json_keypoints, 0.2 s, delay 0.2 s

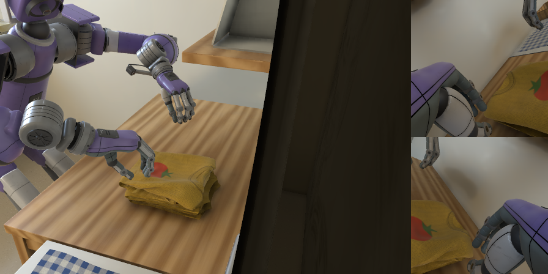R 575 -220 157, 24 24 -94, 66 68 33, 18, tips 15 30 124, 21 63 125, 4 63 125, -13 64 122. L 540 55 157, 29 -16 -94, -82 46 -33, 18, tips 15 -30 125, 21 -63 126, 4 -63 125, -13 -64 122. Base. Camera 942 -735 592, -32 81 -49, 92 39 3
{"right": {"points": [546.2, -247.9, 270.2, 562.1, -232.6, 150.7, 587.1, -206.7, 163.5], "thumb": [15.0, 30.1, 124.1], "index": [21.2, 63.0, 125.0], "middle": [3.7, 63.5, 125.2], "ring": [-12.6, 64.1, 121.7]}, "left": {"points": [504.4, 74.1, 269.8, 524.0, 64.1, 150.3, 555.4, 46.6, 163.0], "thumb": [15.2, -29.9, 124.6], "index": [20.8, -62.8, 125.6], "middle": [3.6, -63.3, 125.5], "ring": [-12.6, -63.5, 122.0]}, "base": [0.0, 0.0, 0.000]}

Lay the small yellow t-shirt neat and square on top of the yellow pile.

{"right": {"points": [566.6, -273.3, 245.7, 589.8, -245.9, 129.7, 609.2, -217.6, 146.5], "thumb": [15.2, 30.2, 123.8], "ring": [-12.6, 64.2, 121.7]}, "left": {"points": [518.1, 102.8, 244.9, 547.6, 83.0, 128.8, 574.6, 62.0, 145.4], "thumb": [15.4, -30.6, 124.9]}}
